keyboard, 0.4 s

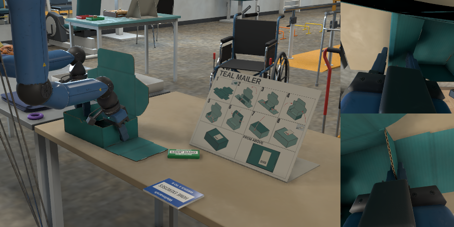R -172 617 1602, 27 92 28, 68 2 -73, 7. L -346 569 1750, 8 100 -5, 67 -9 -73, 48. Base. Camera 639, 0 31 95, 100 0 0

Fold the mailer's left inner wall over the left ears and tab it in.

R> x7 L> d9 f25 w10 i12 l7
